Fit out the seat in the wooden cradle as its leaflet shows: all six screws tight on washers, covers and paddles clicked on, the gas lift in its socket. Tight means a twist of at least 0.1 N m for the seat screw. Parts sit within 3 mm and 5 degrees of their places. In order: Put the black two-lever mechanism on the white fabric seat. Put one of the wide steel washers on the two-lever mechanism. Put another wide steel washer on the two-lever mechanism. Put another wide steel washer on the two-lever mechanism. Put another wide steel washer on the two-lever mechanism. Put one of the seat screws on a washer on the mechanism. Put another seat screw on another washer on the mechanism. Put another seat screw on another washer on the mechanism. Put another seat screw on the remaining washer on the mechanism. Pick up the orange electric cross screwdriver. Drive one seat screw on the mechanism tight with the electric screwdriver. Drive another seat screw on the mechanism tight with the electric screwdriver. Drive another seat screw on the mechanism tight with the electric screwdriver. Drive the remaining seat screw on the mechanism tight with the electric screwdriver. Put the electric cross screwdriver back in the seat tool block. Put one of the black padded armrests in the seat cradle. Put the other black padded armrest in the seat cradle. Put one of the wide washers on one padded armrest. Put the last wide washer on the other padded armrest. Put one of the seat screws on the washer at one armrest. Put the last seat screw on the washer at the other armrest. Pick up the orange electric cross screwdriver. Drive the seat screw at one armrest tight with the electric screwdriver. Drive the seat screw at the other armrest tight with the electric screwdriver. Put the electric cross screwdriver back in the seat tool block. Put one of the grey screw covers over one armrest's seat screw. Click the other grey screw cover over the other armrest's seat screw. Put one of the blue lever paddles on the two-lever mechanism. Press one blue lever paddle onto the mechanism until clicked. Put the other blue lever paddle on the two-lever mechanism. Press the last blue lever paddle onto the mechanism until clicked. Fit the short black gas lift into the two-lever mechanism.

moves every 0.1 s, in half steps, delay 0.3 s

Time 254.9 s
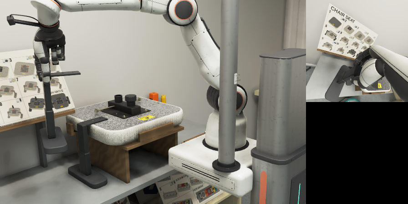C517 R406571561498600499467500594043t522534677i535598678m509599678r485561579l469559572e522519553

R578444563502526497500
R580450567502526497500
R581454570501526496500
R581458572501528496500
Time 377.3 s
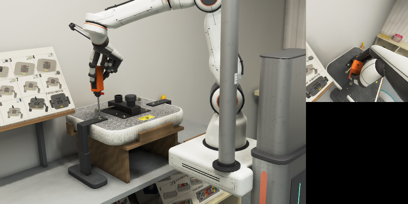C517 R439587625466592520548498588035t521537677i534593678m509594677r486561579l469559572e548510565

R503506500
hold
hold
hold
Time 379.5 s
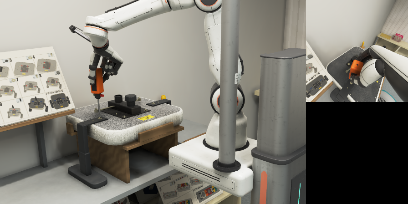C517 R439589625466592520548498588035t522537677i534594678m509594677r486561579l469559572e548510565

hold
R503514502
hold
hold
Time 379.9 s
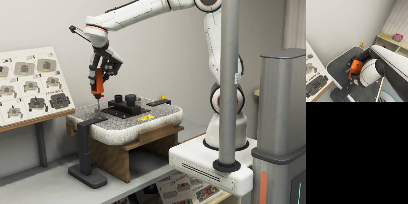C517 R439590625466592520548498588035t522537677i534594678m509594677r486561579l469559572e548510565

R503514500
hold
hold
hold
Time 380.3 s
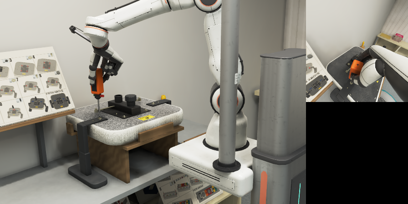C517 R439590625466592520548498588035t522537677i534594678m509594677r486561579l469559572e548510565

hold
hold
R502506501
R503500500
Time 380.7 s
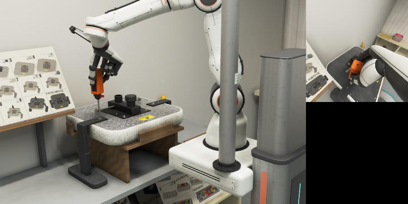C517 R439590625466592520548498588035t522537677i534594678m509594677r486561579l469559572e548510565

hold
R504500501
hold
Rt507540486
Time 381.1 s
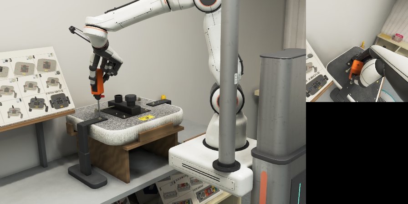C517 R439590625466592520548499588035t519538676i534593678m509595678r486561579l469559572e548510565

R503500502500504500500
R503500500500518500500
R501500498500532500500
R498500499500538500500
R498500499501538498500t509540486m499481493
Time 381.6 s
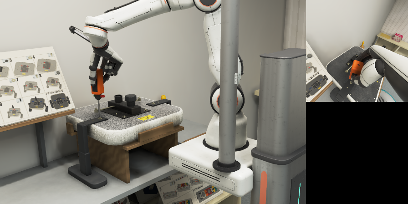C517 R439590625467592520550499587035t519538676i534593678m509595678r486561579l469559572e547510565

R500500500501524498500
hold
hold
hold
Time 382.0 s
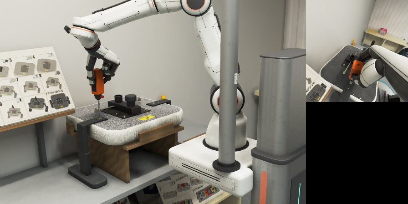C517 R439590625474592528571498571035t519538676i534593678m510595678r486561579l469559572e536513566

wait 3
R503502500t509540486m498480492
hold
R503500500500502500500
hold
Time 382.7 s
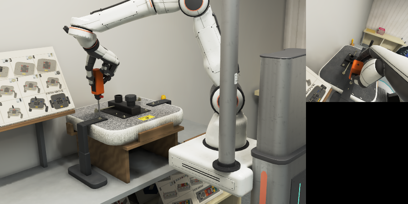C517 R439590625474592528571499571035t520538676i534594678m510595678r486561579l469559572e536513566

R502502501
hold
hold
R504500501500502500500
hold
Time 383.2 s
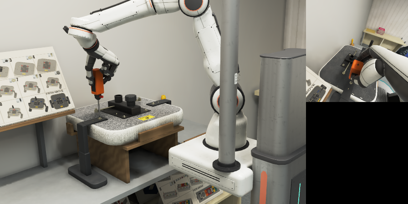C517 R439590625474592529571498570035t521538676i534594678m509595678r486561579l469559572e535513566

R503502500
Rt509540485i497479493
hold
R503500502500502500500
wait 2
R503502500
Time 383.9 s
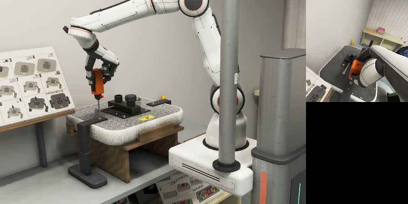C517 R439590625474592529571498570035t521538676i534594678m509595678r486561579l469559572e535513566

hold
hold
hold
hold
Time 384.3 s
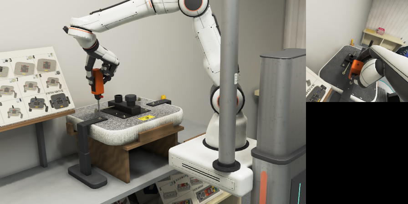C517 R439590625474592529571498570035t521538676i534594678m509595678r486561579l469559572e535513566

R503500502
Rt509540486i496479493
hold
R503502500
hold
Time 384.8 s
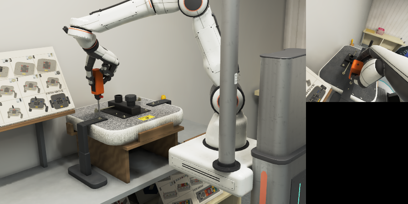C517 R439590625474592529571498570035t521538676i534593678m509595678r486561579l469559572e535513566

hold
R502500501499504502500
hold
hold
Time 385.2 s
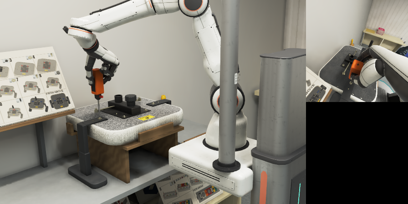C517 R439590625474592529571498570035t522538676i533594678m509594677r486561579l469559572e535513566

R503502500
hold
hold
R503500500
hold
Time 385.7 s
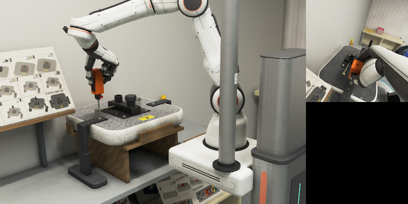C517 R439590625474592529572498569035t522538676i533594678m509594677r486561579l469559572e535513566

hold
R503502500
hold
R503496500500500500500
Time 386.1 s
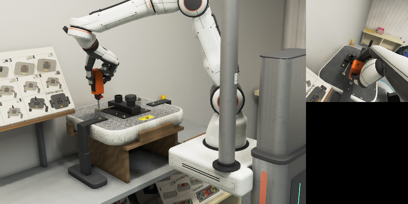C517 R439590625474592529572498570035t521538676i533594678m509595677r486561579l469559572e535513566

hold
hold
hold
hold
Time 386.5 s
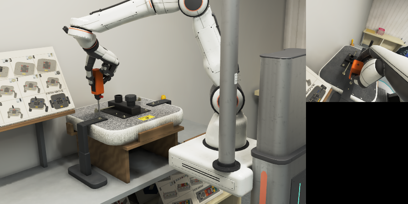C517 R439590625474592529571498571035t521538676i533594678m509595678r486561579l469559572e535513566

R503498500499516502500
R501498498499528502500
R500500500500534500500
R500502500500532500500
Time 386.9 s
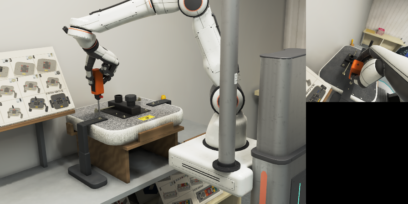C517 R439590625474592529572498569035t521538676i533594678m509595678r486561579l469559572e535513566

R503502500499522502500
hold
R504502501t513540486
hold
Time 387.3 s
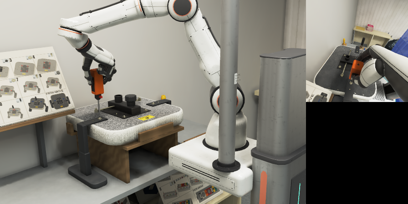C517 R438590625481592534585498553035t519538676i533594678m509596678r486561579l469559572e527517567

R504502501500500500500
R504500501500490500500
R506498502500478500500
R506498502500470500500
R506494502499470502500
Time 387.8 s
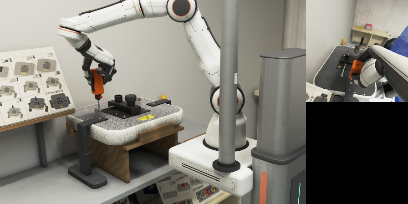C517 R439590625481592534585498552035t520538676i533594678m509596678r486561579l469559572e526517567

R503490500499482502500
R503486500t505541486m499484494
R503480500
R505474506t502541486m499485494
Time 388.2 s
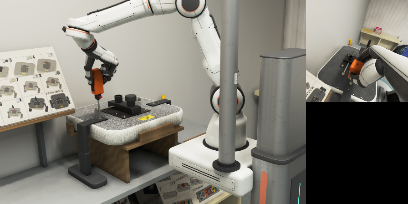C517 R439590625475592529572498570035t526537677i533594678m509592677r486561579l469559572e535513566

R517466522
R529460543
R542456565t501541486
R551456580
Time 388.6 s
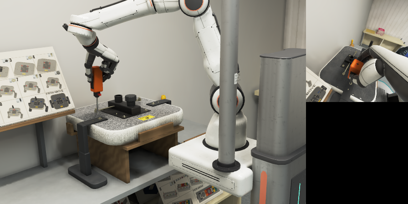C517 R439586626474592529571498570035t527537677i532595678m508592677r486561579l469559572e537513566

R556458587502502501500
R557462589502502501500t501541486i499478493
R557468592
R558470595502502501500
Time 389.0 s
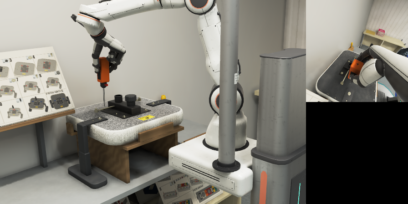C517 R447579638474592528571499570035t526537677i532594678m508592677r486561579l469559572e542511568

R555476596502504501500t501541485
R554484597
R552494599
R551500598503502500500
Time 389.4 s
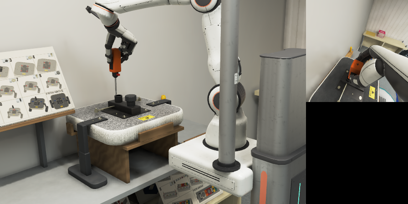C517 R459572661473592528572500570035t524537677i534594678m508593677r486561579l469559572e548510571

R549510596503504500500
R548520598
R545530596t502540486i497479493
R543538595502502501500
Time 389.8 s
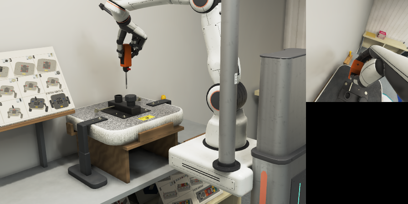C517 R470571683474592528572500569035t523537677i534594678m508593677r486561579l469559572e547511576

R539544589502504501500
R538550588
R534556586
R534560583
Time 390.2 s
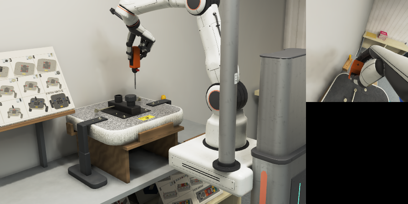C517 R479579704474593528573501568035t522537677i533594678m508594677r486561579l469559572e543514586

R534562580503504502500
R534566580
R530568578
R529570577503502500500
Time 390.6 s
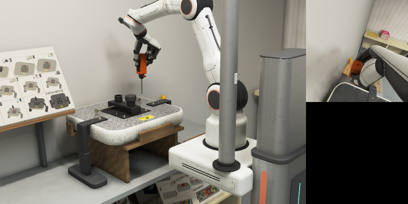C517 R486592724474593528574500567035t522537677i533594678m508594677r486561579l469559572e540520598

R530572575
R528574574502502501500
R526576570t502540486m500483493
R524578566503502500500
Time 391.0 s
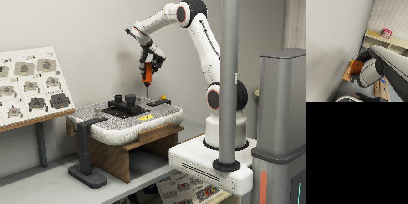C517 R492607741475592528575501566035t522537677i533594678m508594677r486561579l469559572e537529612

R521574557
R516566546
R509548526
R503532507
